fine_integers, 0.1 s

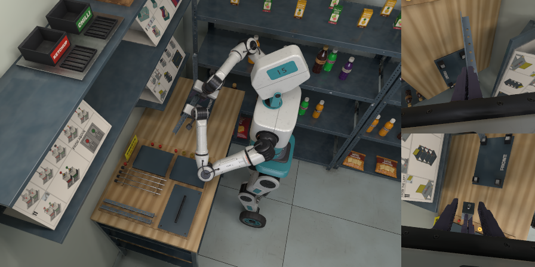R 475 21 350, 45 -23 -86, -89 -7 -45, 50. L 495 76 278, 42 -50 -76, 89 7 45, 3. Base. Camera 97 1101 1727, 17 -52 -83, -95 -30 -1
47514,2120,34968,-20544,20274,-7475,4989,49507,7551,27846,17705,16663,-512,289,0,0,0

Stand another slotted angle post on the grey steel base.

47505,2110,34997,-20511,20279,-7360,989,49490,7557,27924,17690,16641,-493,0,0,-2,0
